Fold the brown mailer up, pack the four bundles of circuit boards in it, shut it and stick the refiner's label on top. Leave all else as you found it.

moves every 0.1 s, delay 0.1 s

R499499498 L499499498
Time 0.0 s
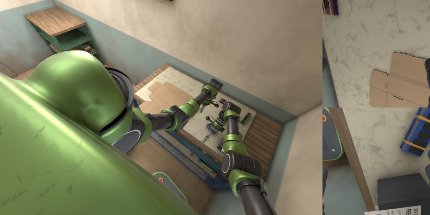C556 R582707336500600500573500568126t500425646i512574647m488574647e566627269 L585699392535588532436548440126t500575645i512426647m488426647e514636325 E547556

E490500
E466500
E433501
E400501
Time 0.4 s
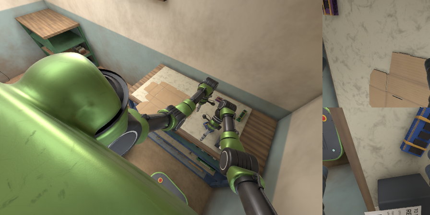C556 R574707341500600500568500573126t500425646i512574647m488574647e564627274 L574699398533588535440548436126t500575645i512426647m488426647e507636326 E543556

E378501
E371501
E382501
E408501
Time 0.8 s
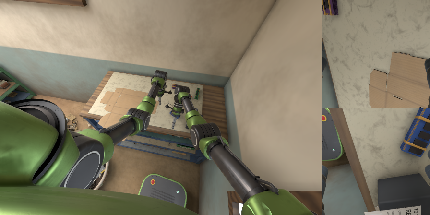C556 R514707366500600500526500597126t500425646i512574647m488574647e537626301 L488699415513588546477548415126t500575645i512426647m488426647e462636320 E515556

E444501
hold
hold
hold
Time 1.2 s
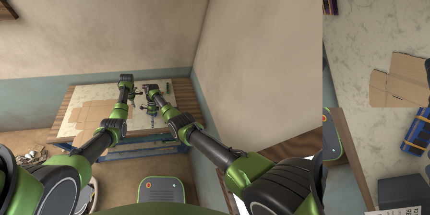C556 R481706366500600500501500600126t500425646i512574647m488574647e519626309 L443699407501588548499548412126t500575645i512426647m488426647e442636309 E500556

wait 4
R502498499501499501500
R502499501502497502500
R502499505503495504500
R502499508505492506500 L501498499
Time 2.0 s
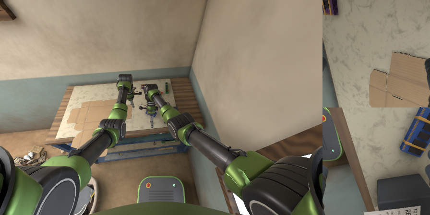C556 R480706366499600501499499600126t500425646i512574647m488574647e519627309 L442699407500588548500548412126t500575645i512426647m488426647e442636309 E500556

R503499511507489508500
R504498513509485509500
R505497515511481511500 L501499499
R506495517513478512500
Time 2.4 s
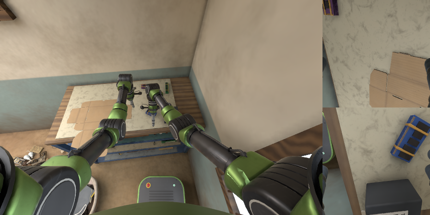C556 R481706370491599507488492599126t500425646i512574647m488574647e521629308 L442699407500588548500548412126t500575645i512426647m488426647e442636309 E500556

R509493516514474512500
R511491515515471511500
R513489512515468510500
R516487509516466509500
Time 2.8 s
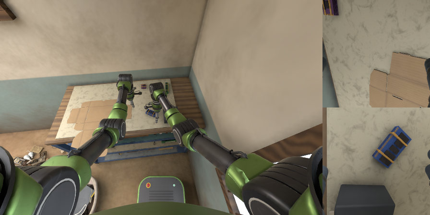C556 R483705376475595517464475590126t500425646i512574647m488574647e525635304 L442699407500588548500548412126t500575645i512426647m488426647e442636309 E500556

R520484505516464508500
R524483500515462505500
R528482496515461503500
R532482491514460500500
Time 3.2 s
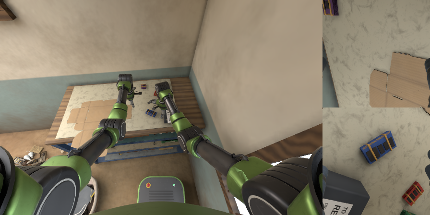C556 R488700379458589519436456564126t500425646i512574647m488574647e531641298 L442699407500588548500548412126t500575645i512426647m488426647e441636309 E500556

R537482486513460497500
R541482482512461494500
R544482479510462492500
R546482476508463490500
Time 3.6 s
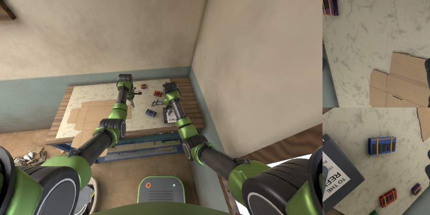C556 R499694376452587513416451522126t500425646i512574647m488574647e537647290 L442699407500588548500548412126t500575645i512426647m488426647e441636309 E500556

R547482475507465488500
R548483474505467486500
R548483473504470485500
R546483474502473485500
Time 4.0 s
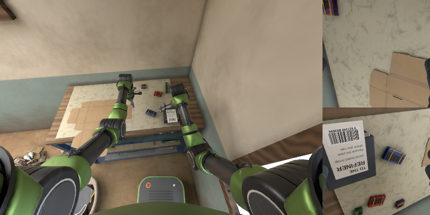C556 R514689368460592503409461482126t500425646i512574647m488574647e542652282 L442699407500588548500548412126t500575645i512426647m488426647e441636309 E500556

R544484475501477486500
R539485477500480487500
R535486479500483488500
R529488482500486490500
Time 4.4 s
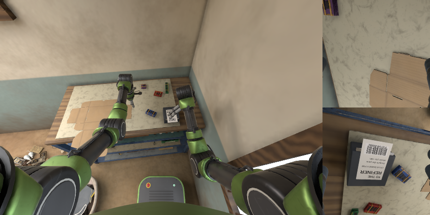C556 R529683360476597495413476457126t500425646i512574647m488574647e545655275 L442699407500588548500548412126t500575645i512426647m488426647e441636310 E500556

R523490486499490492500
R517493490499493494500
R510495494500496496500
R505498496
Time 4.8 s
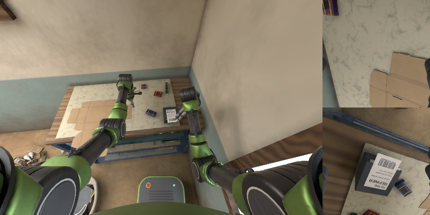C556 R538680355486599492418484445126t500425646i512574647m488574647e546657272 L442699407500588548500548412126t500575645i512426647m488426647e441636310 E500556

R502499498500499499500
hold
hold
hold
hold
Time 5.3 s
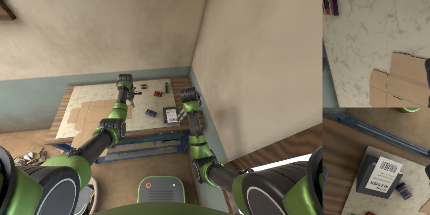C556 R539680355489599492419486443126t500425646i512574647m488574647e546657271 L442699407500588548500548412126t500575645i512426647m488426647e441635310 E500556

hold
R500499498
hold
hold
R500499498
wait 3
Lt500493500i500507500m500507500
Lt500488500i500512500m500512500
Lt500489500i500511500m500511500
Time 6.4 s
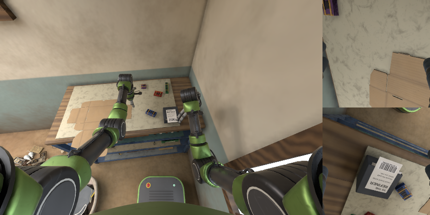C556 R539680354489599492419486443126t500425646i512574647m488574647e546657271 L442699407500588548500548412124t500571646i512430647m488430647e441636310 E500556

Lt500489500i500511500m500511500
Lt500489500i500511500m500511500
Lt500489500i500511500m500511500
Lt500489500i500511500m500511500
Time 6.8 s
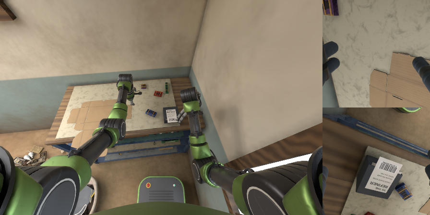C556 R539680354489599492419486443126t500425646i512574647m488574647e546657271 L442699407500588548500548412094t500556646i512445647m488445647e441636310 E500556

Lt500489500i500511500m500511500
Lt500489500i500511500m500511500
Lt500499500i500501500m500501500
Lt500488498i500509499m500509499
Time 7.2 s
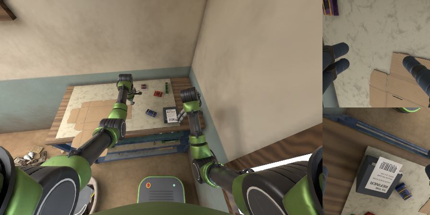C556 R539680354489599492419486443126t500425646i512574647m488574647e546657271 L442699407500588548500548412069t500543646i512458647m488458647e441636310 E500556

Lt500496500i500505500m500505500
Lt500487498i500511499m500511499
Lt500501500i500501500m500501500
hold
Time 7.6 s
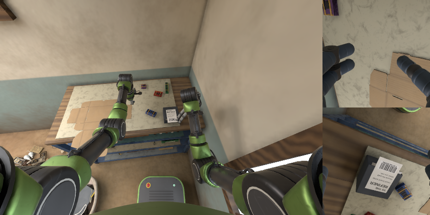C556 R539680354489599492419486443126t500425646i512574647m488574647e546657271 L442699407500588548500548412052t500534645i512465646m488465646e441636310 E500556

hold
L503498497501503500500i500498500m500498500
L509494495503511501500
L516491492504521501500
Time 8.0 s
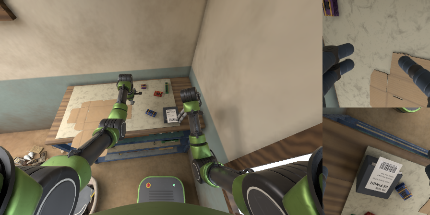C556 R539680354489599492419486443126t500425646i512574647m488574647e546657271 L442698407501588548498548412059t500538645i512463646m488463646e441636309 E500556

L521489489505530502500
L524488486505536503500
L526489482505540505500
L526488479505542506500
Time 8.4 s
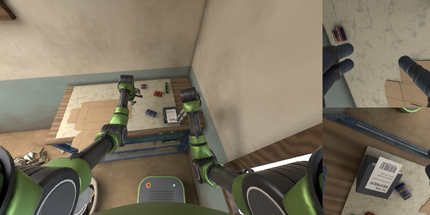C556 R539679354489599492419486443126t500425646i512574647m488574647e546657271 L449695404516585550469552421059t500539645i512463646m488463646e443640304 E500556

L524489474504542506500
L522489470503543507500
L519489466502543508500
L516488464501543510500
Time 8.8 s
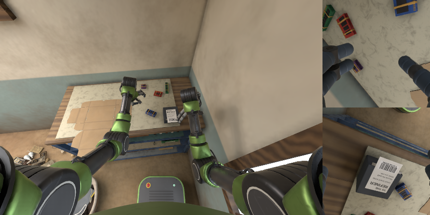C556 R539680354489599492419486443126t500425646i512574647m488574647e546657271 L457691396532585542433552447059t500539645i512463646m488463646e445645297 E500556

L512488461500542511500
L508488458499542512500
L504489456498542513500
L500488454497542514500
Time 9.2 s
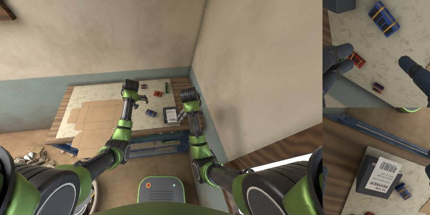C556 R539680354489599492419486443126t500425646i512574647m488574647e546657271 L461688383538589525410542486059t500539645i512463646m488463646e446650289 E500556

L496487453496541515500
L492486453495539516500
L488486455495537516500
L486486458494533516500
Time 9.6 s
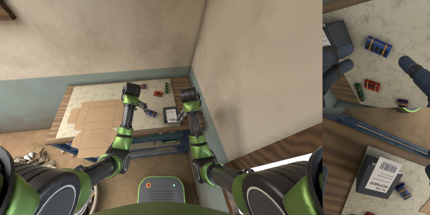C556 R539680354488599492419486443126t500425646i512574647m488574647e546657271 L460684368529595506408527527059t500539645i512463646m488463646e446654280 E500556

L485486462495529515500
L487488469495523512500
L491492480497515508500
hold
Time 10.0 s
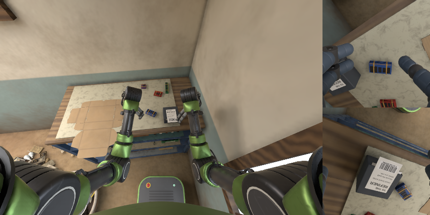C556 R539680355488599492419486443126t500425646i512574647m488574647e546657271 L455680356513599494417515554059t500539645i512463646m488463646e446656273 E500556

hold
hold
hold
hold
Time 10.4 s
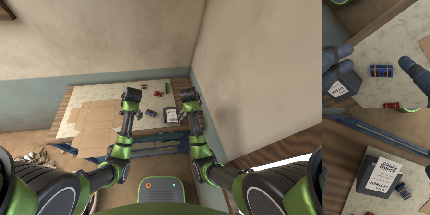C556 R539680354489599492419486443126t500425646i512574647m488574647e546657271 L454679355511599492419513557059t500539645i512463646m488463646e446657271 E500556

hold
L501499498
hold
hold
L500499498
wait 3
R500500499 L500501499
R500506499e500507501 L500507499e500507502
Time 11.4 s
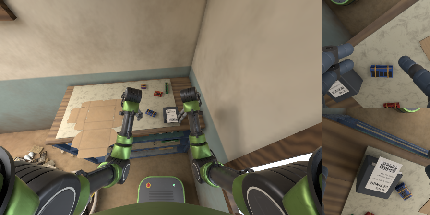C556 R539680354489599492419486443126t500425646i512574647m488574647e546657271 L454679354511599492419513557059t500539645i512463646m488463646e446657271 E500556

R500515499e500516501 L500516499e500516502
R500525499e500524500 L500525499e500524501
R500531499e500527499 L500530499e500527500
R500531499e500527499 L500531499e500527500
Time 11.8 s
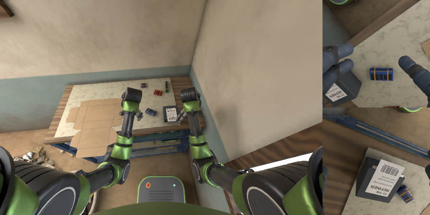C556 R539680355489599492419486443126t500425646i512574647m488574647e546656271 L454680355511599492419513557059t500539645i512463646m488463646e446656271 E500556

R500529499e500527500 L500528499e500527501
R500522499e499527503 L500522499e500526503
Re499519503 Le501519504
L500505499
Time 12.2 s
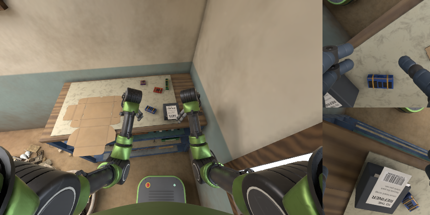C556 R539680355489599492419486443126t500425646i512574647m488574647e546656271 L454680354511599492419513557059t500539645i512463646m488463646e446656271 E500556

R500500499
hold
hold
B501502501
B505509504
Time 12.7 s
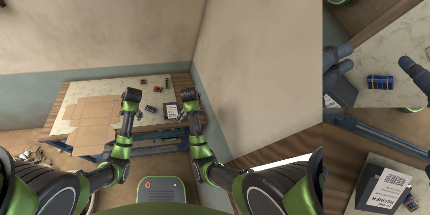C556 R539679355488599492419486443126t500425646i512574647m488574647e546657272 L454679355511599492419513557059t500539645i512463646m488463646e446657271 E500556

B510518508
B516528512
B520538517
B524546520
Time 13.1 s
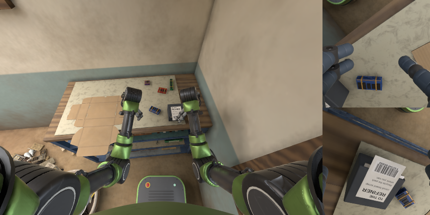C556 R538679355488599492419486443126t500425646i512574647m488574647e546657271 L453679355510599492419513557059t500539645i512463646m488463646e446657272 E500556

B527552523
B530556525
B532559527
B532561527
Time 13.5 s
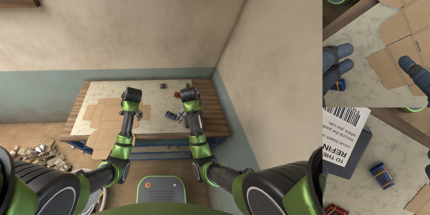C556 R539679355488599492419486443126t500425646i512574647m488574647e550657269 L454679355511599492419513557059t500539645i512463646m488463646e450657270 E500556

B532561527
B531559526
B529555525
B526550522
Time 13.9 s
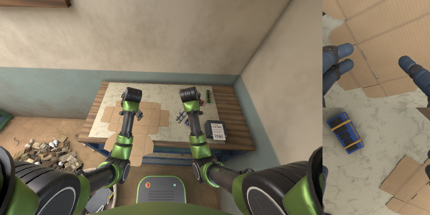C556 R539679354489599492419486443126t500425646i512574647m488574647e550657269 L454679354511599492419514557059t500539645i512463646m488463646e450657270 E500556

L502498497500500500500 B523543519
B519535516
B514526512
L503499499 B509516507
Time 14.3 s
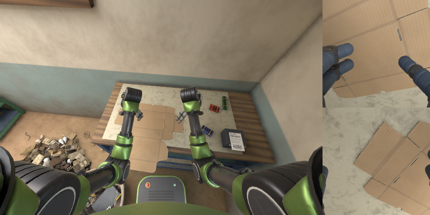C556 R540679354489599492419486443126t500425646i512574647m488574647e549657269 L455679354512599492419514557059t500539645i512463646m488463646e449657270 E500556

hold
hold
hold
hold
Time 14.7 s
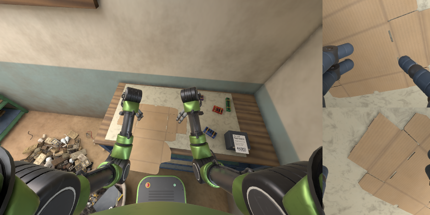C556 R539679354489599492419486443126t500425646i512574647m488574647e547657271 L454679354511599492419514557059t500539645i512463646m488463646e447657271 E500556

hold
hold
hold
hold
